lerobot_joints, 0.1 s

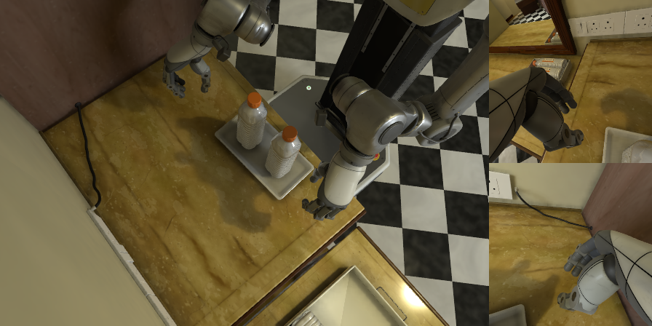R joints 11 12 -33 126 -9 -110 75, 500 -152 906, 0 25 -97, 79 -60 -15, 37, tips 14 24 134, 25 77 135, 6 77 135, -11 77 131. L joints 0 4 -22 135 -18 -109 60, 450 210 917, 4 -26 -96, -75 -64 14, 37, tips 14 -24 134, 25 -76 135, 6 -77 135, -11 -77 131. Torso joints 798. Camera 739 284 1736, -25 -24 -94, -77 63 4
{"right_j1.pos": 11.0, "right_j2.pos": 12.2, "right_j3.pos": -33.2, "right_j4.pos": 126.0, "right_j5.pos": -9.0, "right_j6.pos": -110.2, "right_j7.pos": 75.0, "right_grip.pos": 36, "right_thumb_x.pos": 14.1, "right_thumb_y.pos": 23.6, "right_thumb_z.pos": 134.1, "right_index_x.pos": 24.7, "right_index_y.pos": 76.9, "right_index_z.pos": 135.3, "right_middle_x.pos": 6.4, "right_middle_y.pos": 77.1, "right_middle_z.pos": 135.4, "right_ring_x.pos": -11.2, "right_ring_y.pos": 77.5, "right_ring_z.pos": 131.4, "left_j1.pos": 0.3, "left_j2.pos": 4.4, "left_j3.pos": -22.3, "left_j4.pos": 134.9, "left_j5.pos": -17.7, "left_j6.pos": -109.3, "left_j7.pos": 59.6, "left_grip.pos": 35, "left_thumb_x.pos": 14.1, "left_thumb_y.pos": -23.6, "left_thumb_z.pos": 134.1, "left_index_x.pos": 24.7, "left_index_y.pos": -76.4, "left_index_z.pos": 134.9, "left_middle_x.pos": 6.3, "left_middle_y.pos": -76.7, "left_middle_z.pos": 135.3, "left_ring_x.pos": -11.2, "left_ring_y.pos": -77.2, "left_ring_z.pos": 131.3, "t1.pos": 797.9}

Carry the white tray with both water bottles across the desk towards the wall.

{"right_j1.pos": 9.3, "right_j2.pos": 11.9, "right_j3.pos": -35.8, "right_j4.pos": 124.7, "right_j5.pos": -9.9, "right_j6.pos": -110.8, "right_j7.pos": 84.7, "right_grip.pos": 30, "right_thumb_x.pos": 14.1, "right_thumb_y.pos": 24.6, "right_thumb_z.pos": 134.1, "right_index_x.pos": 24.7, "right_index_y.pos": 75.9, "right_index_z.pos": 135.3, "right_middle_x.pos": 6.4, "right_middle_y.pos": 76.0, "right_middle_z.pos": 135.4, "right_ring_x.pos": -11.3, "right_ring_y.pos": 77.3, "right_ring_z.pos": 131.4, "left_j1.pos": -2.5, "left_j2.pos": 1.0, "left_j3.pos": -22.1, "left_j4.pos": 132.0, "left_j5.pos": -21.5, "left_j6.pos": -107.5, "left_j7.pos": 65.7, "left_grip.pos": 30, "left_thumb_x.pos": 14.1, "left_thumb_y.pos": -24.6, "left_thumb_z.pos": 134.1, "left_index_x.pos": 24.7, "left_index_y.pos": -76.4, "left_index_z.pos": 135.9, "left_middle_x.pos": 7.3, "left_middle_y.pos": -76.7, "left_middle_z.pos": 135.3, "left_ring_x.pos": -11.2, "left_ring_y.pos": -76.8, "left_ring_z.pos": 131.3, "t1.pos": 798.6}
